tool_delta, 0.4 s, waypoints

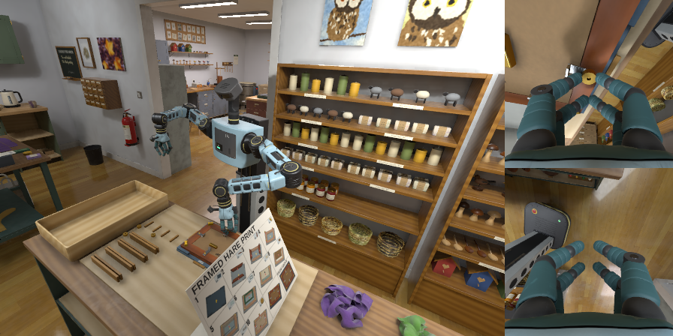R -546 574 1414, 0 100 0, -91 0 41, 12, tips 18 -14 131, 19 14 131, -19 14 131, -19 -14 131. L -69 724 867, 20 98 -5, 23 0 97, 15, tips 19 16 130, 19 -16 131, -19 -7 128, -19 7 128. Base. Camera 787, 2 42 91, 100 -4 0

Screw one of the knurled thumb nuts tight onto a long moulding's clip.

R500500500500500500499i500500500m500500500r500500500 L509484499525500619485t500493498i501514495m500505498r500496498 B500500500
